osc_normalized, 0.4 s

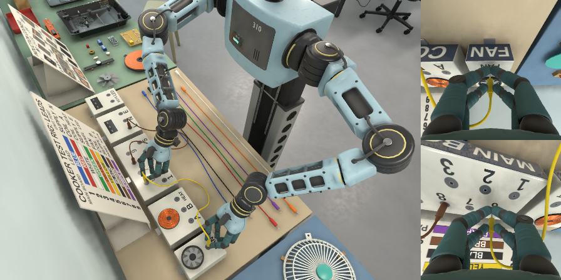R 541 81 85, 50 10 -86, -25 97 -3, 0, tips 19 -5 131, 19 7 131, -19 12 131, -19 -11 131. L 479 380 83, 54 3 -84, -2 100 3, 0, tips 18 5 131, 19 -7 131, -19 -12 131, -19 10 132. Base. Camera 663 572 912, -36 -48 -80, -83 55 4

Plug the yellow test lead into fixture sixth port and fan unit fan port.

[-0.001, -0.003, -0.043, 0.000, 0.000, 0.000, 1.00, 0.000, 0.000, 0.000, 0.000, 0.000, 0.000, 0.000, 0.000, 0.000, 0.000, 0.000, 0.000, 0.004, 0.001, -0.046, 0.002, -0.010, 0.000, 1.00, 0.000, 0.000, 0.000, 0.000, 0.000, 0.000, 0.000, 0.000, 0.000, 0.000, 0.000, 0.000, 0.000, 0.000, 0.000]
